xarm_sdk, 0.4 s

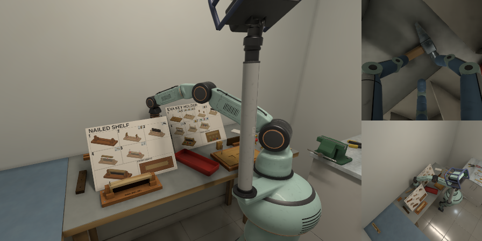R 577 340 73, -1 0 -100, -98 -19 1, 53, tips 0 -35 147, 30 17 146, -30 17 147. Base. Camera -519 699 634, 84 -41 -35, -44 -90 0
arm.set_servo_cartesian([576.5, 340.0, 73.5, 179.6, 0.1, -78.9])
arm.set_gripper_position(318)
arm.move_thumb(0.0, -34.9, 146.8)
arm.move_index(29.9, 17.4, 146.4)
arm.move_middle(-29.8, 17.0, 146.6)
base.move(0.0, 0.0, 0.0)

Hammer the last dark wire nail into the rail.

arm.set_servo_cartesian([579.9, 330.5, 60.0, 179.7, 0.1, -78.9])
arm.set_gripper_position(320)
arm.move_thumb(0.0, -34.6, 146.8)
arm.move_index(30.3, 18.0, 146.3)
arm.move_middle(-30.7, 17.0, 146.3)
base.move(0.0, 0.2, 0.0)
